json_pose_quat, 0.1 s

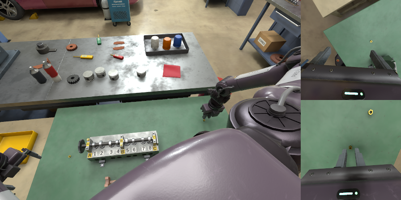R 243 -566 50, 0 0 -100, -43 -90 0, 22. L 479 304 182, 0 0 -100, 50 -87 0, 110. Base. Head -36 54. Camera 113 -46 792, 47 -34 -81, -59 -81 0
{"right": {"position": [0.243, -0.566, 0.050], "rotation": [0.002, -0.976, 0.220, 0.001], "gripper": 0.022}, "left": {"position": [0.479, 0.304, 0.182], "rotation": [0.001, 0.966, 0.257, -0.001], "gripper": 0.110}, "base": [0.000, 0.000, 0.000], "head": [-0.628, 0.942]}

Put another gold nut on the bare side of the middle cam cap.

{"right": {"position": [0.243, -0.565, 0.044], "rotation": [0.002, -0.976, 0.218, 0.002]}, "left": {"position": [0.480, 0.305, 0.182], "rotation": [0.002, 0.966, 0.257, -0.001]}}
